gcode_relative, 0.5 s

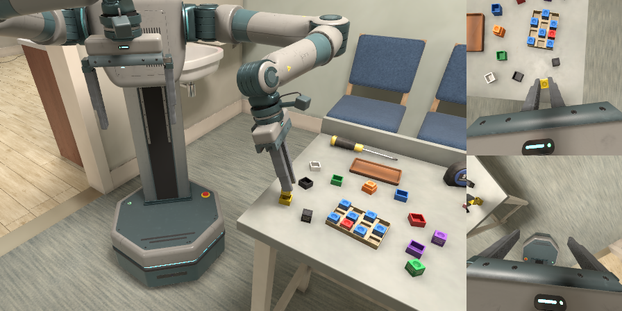R 602 29 228, 0 0 -100, 0 -100 0, 128. L 658 355 61, 19 29 -94, 84 -55 0, 21. Camera 1201 121 498, -83 15 -53, 18 98 0

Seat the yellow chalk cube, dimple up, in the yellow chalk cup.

T2 G91 G1 X0.6 Y0.1 Z-17.7 A0.0 B0.0 C0.0 S16.1
